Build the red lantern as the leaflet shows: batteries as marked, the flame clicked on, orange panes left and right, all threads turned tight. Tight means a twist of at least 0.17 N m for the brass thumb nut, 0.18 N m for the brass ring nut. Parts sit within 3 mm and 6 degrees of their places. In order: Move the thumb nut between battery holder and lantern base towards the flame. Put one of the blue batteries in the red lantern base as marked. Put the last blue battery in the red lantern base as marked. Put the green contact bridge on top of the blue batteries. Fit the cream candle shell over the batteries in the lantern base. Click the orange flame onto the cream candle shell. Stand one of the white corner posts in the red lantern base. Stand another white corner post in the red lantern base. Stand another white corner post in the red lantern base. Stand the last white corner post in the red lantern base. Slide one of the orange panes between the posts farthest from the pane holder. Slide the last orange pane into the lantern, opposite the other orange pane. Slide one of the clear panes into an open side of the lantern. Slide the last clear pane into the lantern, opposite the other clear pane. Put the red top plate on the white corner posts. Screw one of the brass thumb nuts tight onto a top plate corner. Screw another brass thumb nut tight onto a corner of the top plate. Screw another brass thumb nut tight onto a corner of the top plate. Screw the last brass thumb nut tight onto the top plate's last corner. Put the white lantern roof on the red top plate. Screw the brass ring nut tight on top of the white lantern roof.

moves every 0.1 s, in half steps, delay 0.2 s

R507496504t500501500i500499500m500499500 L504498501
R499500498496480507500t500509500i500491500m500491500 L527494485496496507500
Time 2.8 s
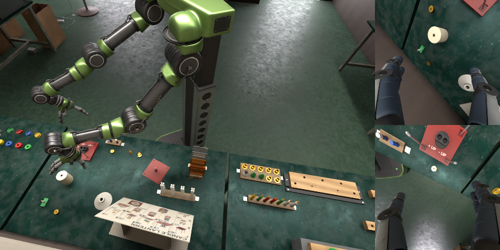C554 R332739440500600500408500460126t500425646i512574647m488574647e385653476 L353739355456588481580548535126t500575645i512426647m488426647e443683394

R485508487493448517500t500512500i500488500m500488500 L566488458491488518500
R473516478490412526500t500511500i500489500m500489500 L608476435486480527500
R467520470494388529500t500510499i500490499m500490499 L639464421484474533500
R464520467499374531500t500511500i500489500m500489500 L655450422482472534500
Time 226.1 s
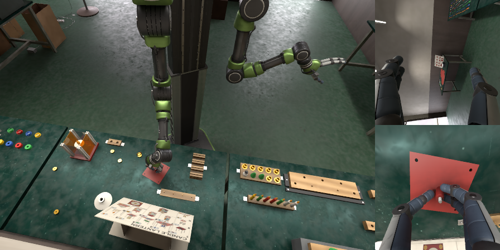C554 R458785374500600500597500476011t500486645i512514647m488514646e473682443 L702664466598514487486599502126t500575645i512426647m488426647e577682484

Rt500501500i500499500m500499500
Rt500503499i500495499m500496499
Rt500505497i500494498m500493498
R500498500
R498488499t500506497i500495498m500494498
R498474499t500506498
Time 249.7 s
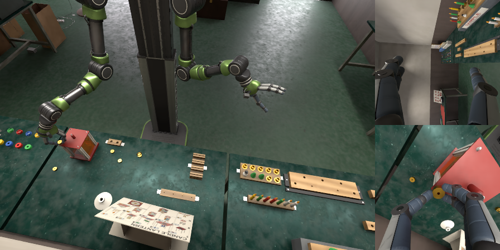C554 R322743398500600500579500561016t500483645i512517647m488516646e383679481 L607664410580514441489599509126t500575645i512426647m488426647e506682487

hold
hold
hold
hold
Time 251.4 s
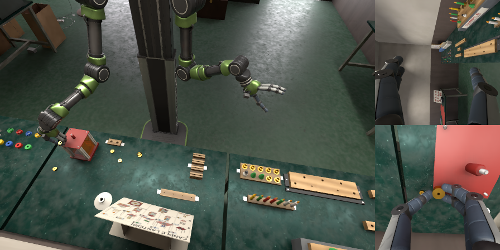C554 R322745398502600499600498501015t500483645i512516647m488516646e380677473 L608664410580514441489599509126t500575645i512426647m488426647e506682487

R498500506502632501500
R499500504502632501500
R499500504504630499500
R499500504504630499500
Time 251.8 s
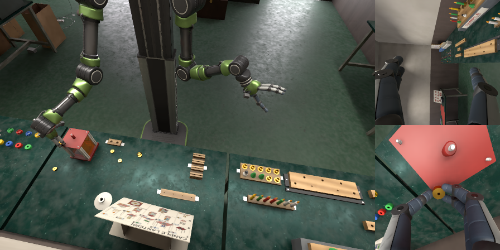C554 R322746398501600498576498436015t500484645i512517647m488516646e375672462 L608664410580514441489599509126t500575645i512426647m488426647e506682487

R499500504507630498500
R499500504507630498500
R499500502509630496500
R499500502507632498500m500496499
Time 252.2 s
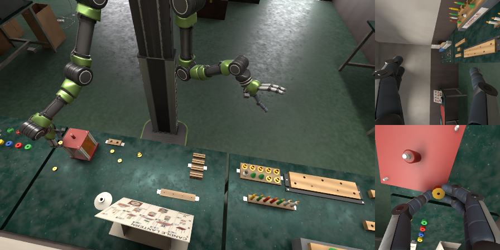C554 R322746399500600500508500400015t500483645i512516646m488515646e367664452 L608664411580514441489599509126t500575645i512426647m488426647e506682487

R499500502506632500500
R501500502504632501500
R501500502501630502500
R501500502499630502500t500509497i500494498m500498500
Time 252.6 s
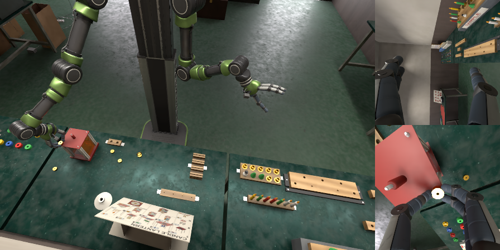C554 R322746398501600502442503419015t500482646i512515646m488514646e358656447 L608664410580514441489599509126t500575645i512426647m488426647e506682487

R501500502497630503500
R499500502495632503500
R500500500496632501500
R500500500496632499500
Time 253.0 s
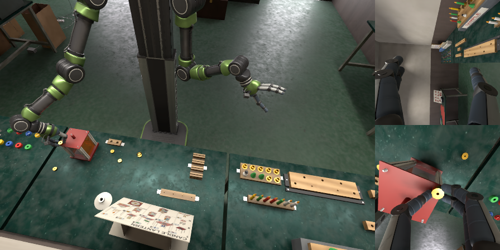C554 R323746398500600502403500476015t500482646i512515646m488514646e357661454 L608664411580514441489599509126t500575645i512426647m488426647e506682487

R498500499498632499500
R498500499498632499500
R498500499498630499500
R498500499498630499500
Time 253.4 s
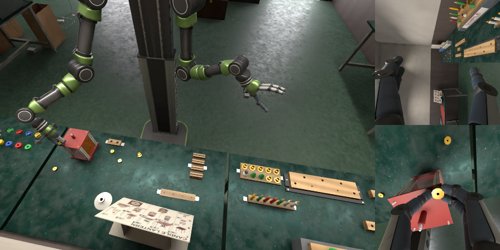C554 R323746398500600501410499544015t500482646i512515646m488515646e363670466 L608664411580514441489599509126t500575645i512426647m488426647e506682487

R496500499498630499500
R496502499496624501500
R496500499496592501500
R498500501496554501500
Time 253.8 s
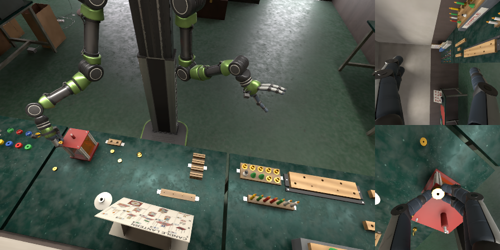C554 R323746398501600502460499592015t500482645i512515646m488515646e372676475 L608664410580514441489599509126t500575645i512426647m488426647e506682487

hold
hold
hold
Ri500494498m500496498
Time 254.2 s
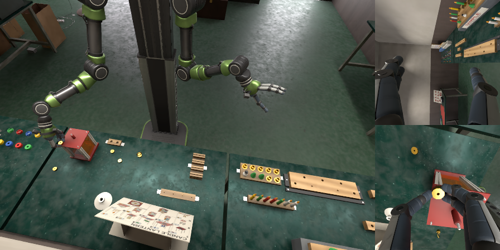C554 R323746398501600500490500599016t500483645i512516646m488515646e377678479 L608664410580514441489599509126t500575645i512426647m488426647e506682487

R499498502500500500500
hold
hold
hold
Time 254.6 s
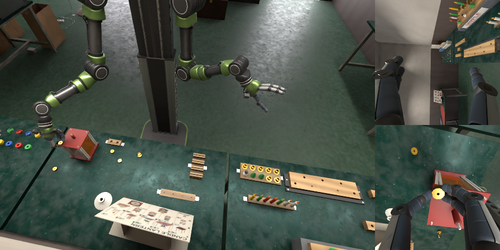C554 R323746398501600500491500600016t500483645i512516646m488515646e377678480 L608664410580514441489599509126t500575645i512426647m488426647e506682487

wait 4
Rm500496499
R498500501t500504499i500497500m500498500
R495502503499492502500t500499500i500501500m500501500
R495500503499456502500t500498500i500502500m500502500
R497500503499414502500t500497500i500503500m500503500
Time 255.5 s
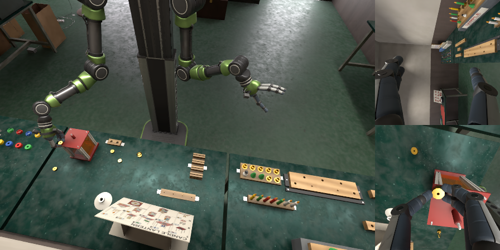C554 R323746398501600500491500600016t500483645i512516646m488515646e377678480 L608664410580514441489599509126t500575645i512426647m488426647e506682487

R498498501500380500500t500497500i500504500m500504500
R499498502500362500500t500497500m500504500
R502496501499354498500
R501496502499352498500t500498500
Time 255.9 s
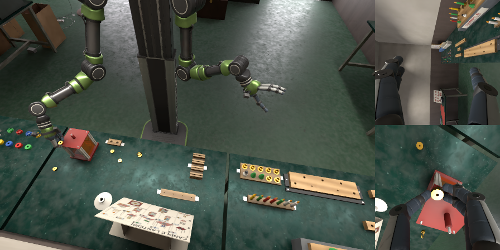C554 R322746398499600500465500594021t500479646i512518646m488517646e373676476 L608664411580514441489599509126t500575645i512426647m488426647e506682487

R505496505501352496500t500500499
R506498508503352497500
R507500510504352495500t500501499
R505502512505352495500
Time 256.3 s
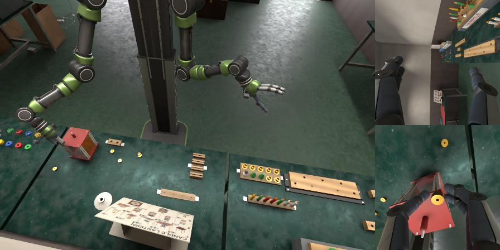C554 R321746397499600499409499542028t500475646i512521646m488521646e363669465 L607664410580514441489599509126t500575645i512426647m488426647e506682487

R502504513505352495500
R502502509505352497500t500499501
R502498507503352497500
R502498507501352498500t500498502
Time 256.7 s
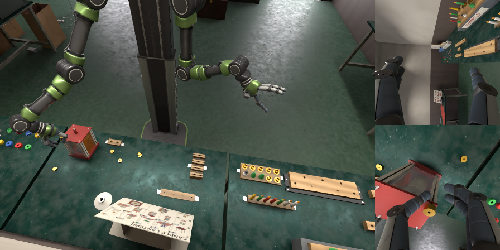C554 R322746398501600500411501455025t500478644i512521646m488521646e357660453 L608664410580514441489599509126t500575645i512426647m488426647e506682487

R502500509498352499500t500496502
R500502508498350501500t500495502
R500504508497350503500t500493502
R500504508497350503500t500492502
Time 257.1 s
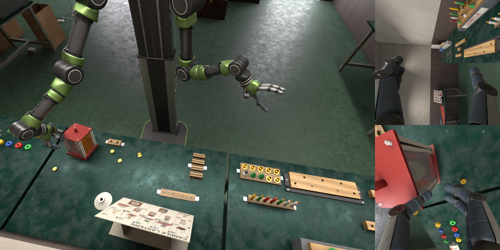C554 R322745398502600501470501405022t500481644i512521646m488521646e360658448 L608664410580514441489599509126t500575645i512426647m488426647e506682487

R500502508497352503500t500491502
R500502508497352503500t500491502
R500500506499352504500
R501500504499352504500t500494501
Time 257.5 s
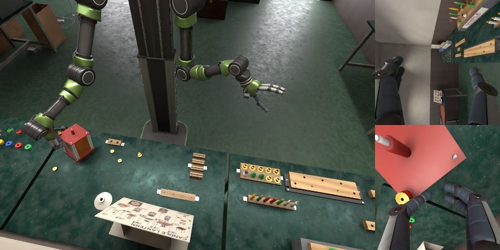C554 R322745398501600500539499408024t500480645i512521646m488521646e370667456 L608664410580514441489599509126t500575645i512426647m488426647e506682487

R501500504499350504500t500500499
R501502504497350503500t500504499i500498499
R501504504497352503500
R499502502495360503500i500499500
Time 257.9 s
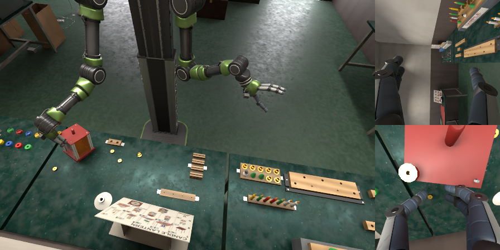C554 R322745398502600501596498474033t500472647i512522646m488521646e378675468 L607664410580514441489599509126t500575645i512426647m488426647e506682487

R498500501495396505500t500502500
R498502501i500502501
R498504501495472503500i500504501
Ri500505501
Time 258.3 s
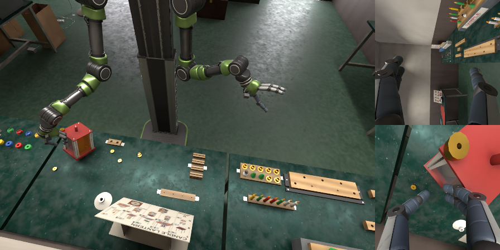C554 R322746398501600502589498546026t500476646i512518645m488521646e382679478 L607664410580514441489599509126t500575645i512426647m488426647e506682487

Ri500506501
Ri500507501
hold
Ri500507501
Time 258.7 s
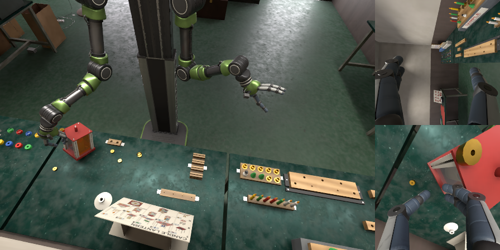C554 R321747398500600501582499557025t500477646i512517645m488521646e382679479 L607664410580514441489599509126t500575645i512426647m488426647e506682487

hold
Ri500506501
Ri500506501
hold
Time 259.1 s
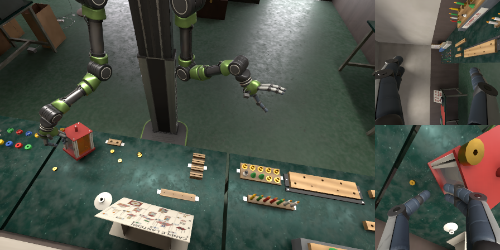C554 R321747398500600501582499557026t500477646i512520646m488521646e382679479 L607664410580514441489599509126t500575645i512426647m488426647e506682487

R499498502500500500500
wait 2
Ri500505501
hold
R501498502500500500500
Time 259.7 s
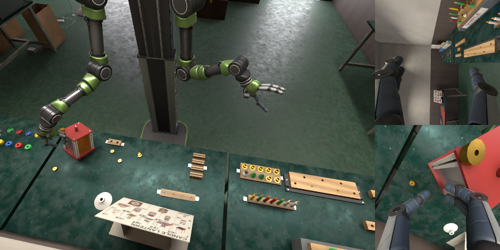C554 R321747398500600502582499557027t500477646i512522646m488521646e381679479 L607664410580514441489599509126t500575645i512426647m488426647e506682487

Ri500504501
hold
hold
R504500501494502500500t500497500i500506501m500503500
R506500502492502500500t500495500i500509501m500505500
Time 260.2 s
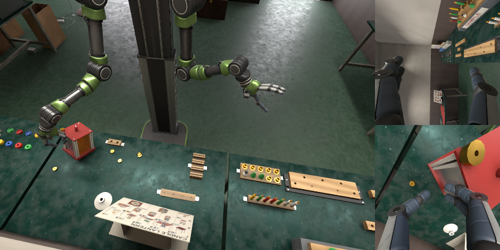C554 R321747398500600503582498557028t500477646i512522647m488521646e381679479 L607664410580514441489599509126t500575645i512426647m488426647e506682487

Ri500510501m500505500
R507502504i500511500m500504500
Ri500510500
Ri500509500
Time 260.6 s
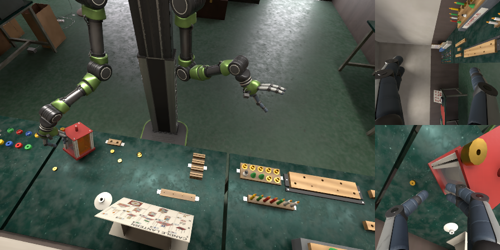C554 R321746398500600501582499557034t500473646i512524647m488525646e382679479 L607664410580514441489599509126t500575645i512426647m488426647e506682487

R504496501
R504492501
R502488501i500504501
R502486501
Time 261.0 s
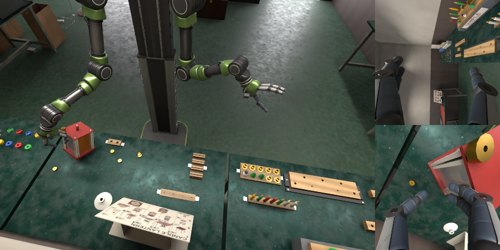C554 R321747398500600501582499557039t500472646i512530647m488527646e382679480 L607664410580514441489599509126t500575645i512426647m488426647e506682487

R502484501i500502501
R504484501i500502500
R503482503i500502500
R503480503i500502500
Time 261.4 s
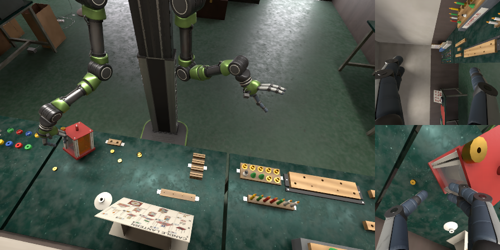C554 R321745398500600501582500557039t500472646i512530647m488527646e382679480 L607664410580514441489599509126t500575645i512426647m488426647e506682487

R503478503i500502500
R503480503
R504484501
hold
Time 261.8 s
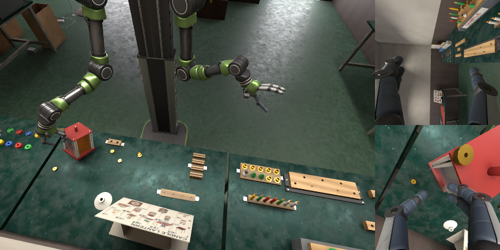C554 R321742398500600501582500557037t500472646i512526646m488527646e382679480 L607664410580514441489599509126t500575645i512426647m488426647e506682487

Ri500508502
hold
Ri500509502
Ri500501500
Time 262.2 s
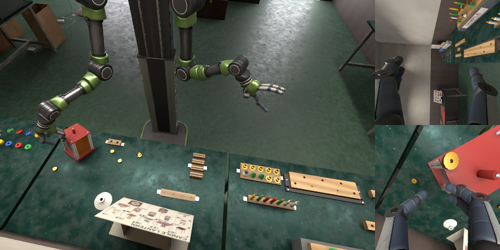C554 R321740398500600501582500557037t500472646i512525646m488527646e382679480 L607664410580514441489599509126t500575645i512426647m488426647e506682487

Ri500505500
R503500503
Ri500506501
R499498504498502499500t500504500i500500501m500496500
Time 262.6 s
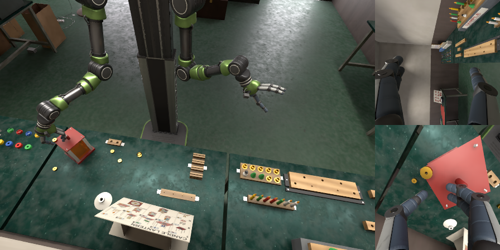C554 R321740398500600501582500557036t500472646i512524646m488527646e382679480 L607664410580514441489599509126t500575645i512426647m488426647e506682487

R479484509498512499500t500504499i500499500m500498500
R456472517496524501500t500507498i500496499m500495499
R445478526496530501500t500509497i500493498m500493498
R449494533496530501500t500508498
R465504529t500497501i500502501m500502501
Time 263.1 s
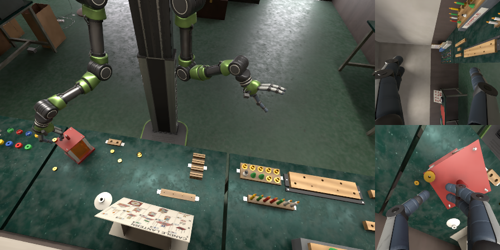C554 R319739399500600500585500553031t500476645i512524646m488524646e382679480 L608664410580514441489599509126t500575645i512426647m488426647e506682487

R480504519m500503501
Rt500494502m500504502
R499500504500502500500i500502501
hold
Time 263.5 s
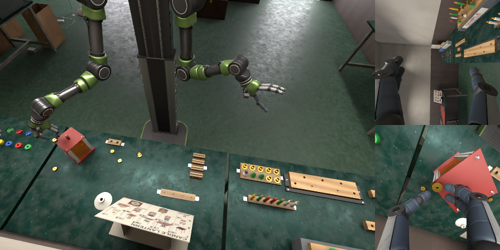C554 R312739403500600498591501541028t500477645i512522646m488522646e380679480 L607664410580514441489599509126t500575645i512426647m488426647e506682487

hold
R499498502
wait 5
R500498500
hold
hold
R501498502
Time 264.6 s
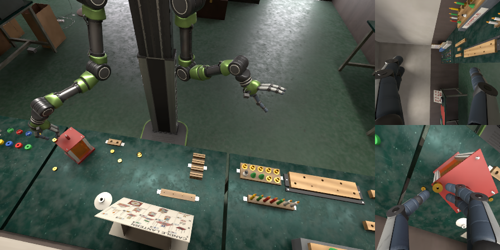C554 R312738403500600498591500541030t500476645i512523647m488523647e380679480 L607664410580514441489599509126t500575645i512426647m488426647e506682487

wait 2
R499512502
R498526501502500501500
R498536501
R498534499
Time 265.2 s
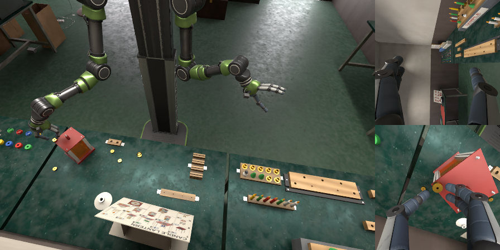C554 R312739403500600499591500541030t500476645i512523647m488523647e380679480 L607664410580514441489599509126t500575645i512426647m488426647e506682487

R500526500
hold
hold
hold
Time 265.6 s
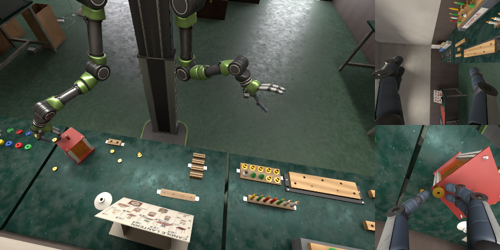C554 R312744403500600499591500541030t500476645i512523647m488523647e379678479 L607664410580514441489599509126t500575645i512426647m488426647e506682487

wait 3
Ri500499500m500499500
R502500501500498500500
R502504501500490500500
R502508501500482500500
R502510501500482500500
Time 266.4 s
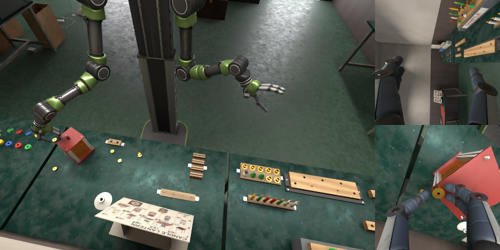C554 R312745403500600499591500541030t500476645i512523647m488523647e379678479 L607664410580514441489599509126t500575645i512426647m488426647e506682487

R499510502
hold
hold
hold
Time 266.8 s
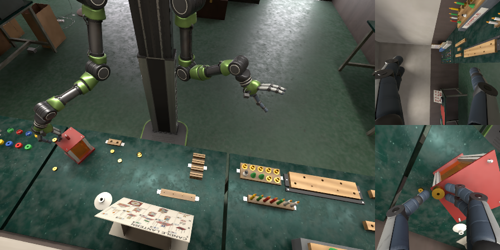C554 R312746403500600500588500548029t500476645i512522647m488522647e379678479 L608664411580514441489599509126t500575645i512426647m488426647e506682487

R499506502
Rm500501500
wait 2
R499500504t500505500i500495500m500496500
R499494504
R497492503m500496500
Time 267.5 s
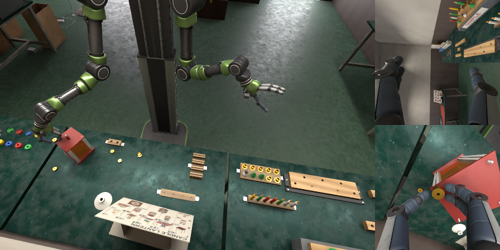C554 R312746403500600500587500549029t500476645i512523646m488522646e379678479 L608664410580514441489599509126t500575645i512426647m488426647e506682487

R497492503498508501500t500505500i500495500m500496500
R499494504500540500500t500505500i500495500m500496500
R499496504500576500500i500501500m500501500
R499496502500606500500t500502499i500499499m500499499
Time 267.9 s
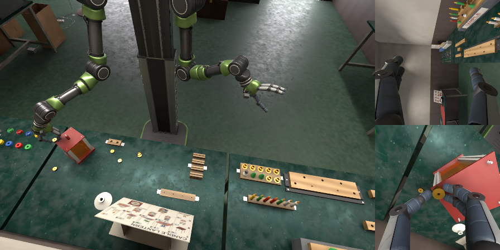C554 R311746403500600500588500548020t500481645i512518647m488518646e379679480 L607664410580514441489599509126t500575645i512426647m488426647e506682487

R499498502500620500500t500505498i500497499m500496499
R499498504499626502500t500508497i500494498m500494498
R499496504499628502500i500494498m500494498
R499496504502630501500t500509497i500494498m500494498
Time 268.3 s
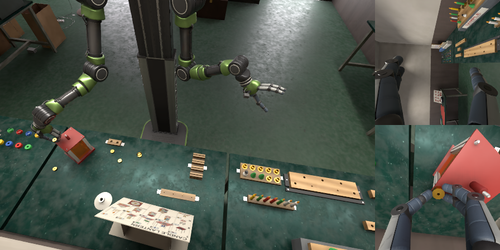C554 R312745403501600499599499512018t500482646i512517646m488518646e377677474 L607664411580514441489599509126t500575645i512426647m488426647e506682487

R501496504502630501500
R501496504502630501500
R501496504502630501500t500508497
R501496504501628498500
